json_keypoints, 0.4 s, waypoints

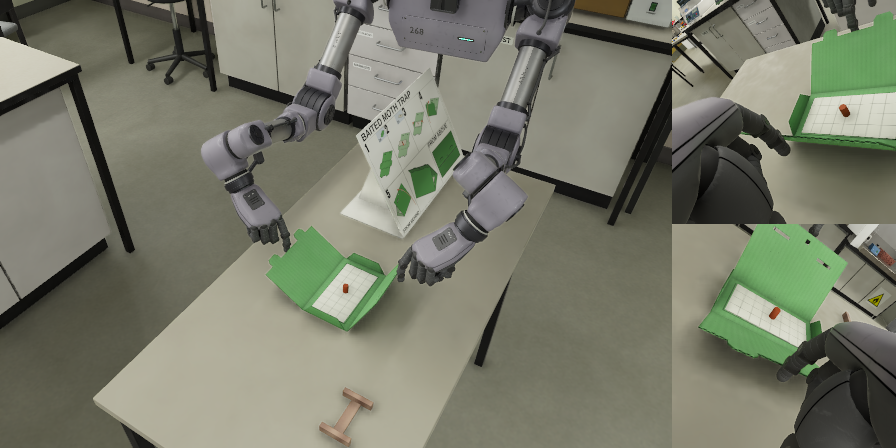R 609 -214 61, 1 5 -100, 38 93 5, 54, tips 16 -1 125, 25 92 126, 5 43 75, -11 40 66, -27 37 60. L 630 149 119, -1 -4 -100, -61 79 -2, 54, tips 15 0 124, 25 -93 125, 5 -43 74, -11 -40 66, -27 -37 60. Base. Camera 1385 276 921, -69 -29 -67, -40 92 1
{"right": {"points": [607.6, -219.8, 181.2, 594.7, -248.2, 59.6, 622.4, -180.1, 63.1], "thumb": [15.6, -1.0, 124.6], "index": [24.6, 92.1, 126.3], "middle": [5.0, 43.1, 74.5], "ring": [-11.3, 40.1, 66.0], "little": [-27.0, 37.4, 59.7]}, "left": {"points": [630.8, 152.9, 239.0, 607.5, 177.9, 118.2, 652.7, 119.4, 119.9], "thumb": [15.1, 0.5, 124.3], "index": [24.8, -93.5, 125.0], "middle": [5.0, -43.5, 73.9], "ring": [-11.3, -39.9, 66.0], "little": [-27.0, -37.5, 59.6]}, "base": [0.0, 0.0, 0.000]}

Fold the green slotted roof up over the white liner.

{"right": {"points": [608.9, -210.3, 193.2, 595.9, -236.2, 70.7, 624.5, -165.9, 76.5], "thumb": [15.7, -0.6, 124.9], "index": [24.6, 97.5, 125.3], "middle": [5.0, 43.1, 74.6], "ring": [-11.3, 40.2, 66.8], "little": [-27.0, 37.4, 60.1]}, "left": {"points": [625.9, 113.2, 235.7, 599.1, 114.2, 112.8, 645.3, 56.4, 125.2], "thumb": [15.4, 0.7, 124.4], "index": [25.1, -95.9, 125.0], "middle": [5.0, -43.5, 74.0], "ring": [-11.3, -39.9, 66.5], "little": [-27.0, -38.2, 59.7]}, "base": [0.0, -0.2, 0.000]}
